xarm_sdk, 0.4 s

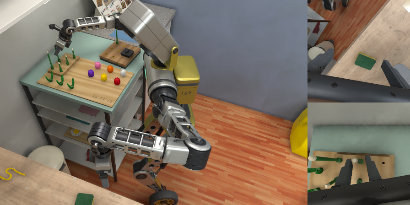R 594 -411 104, 50 -11 -86, -21 -98 0, 30. L 291 431 209, 0 0 -100, 0 100 0, 110. Base. Camera 211 889 1056, -11 -67 -74, -99 11 5
right.set_servo_cartesian([593.9, -411.4, 104.4, 179.7, -31.0, -11.9])
right.set_gripper_position(232)
left.set_servo_cartesian([290.9, 430.8, 209.4, 179.9, 0.1, -179.9])
left.set_gripper_position(850)
base.move(0.0, 0.0, 0.0)

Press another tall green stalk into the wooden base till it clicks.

right.set_servo_cartesian([599.0, -412.0, 96.1, 179.7, -31.1, -12.0])
left.set_servo_cartesian([290.8, 430.8, 209.4, 179.9, 0.1, -179.9])
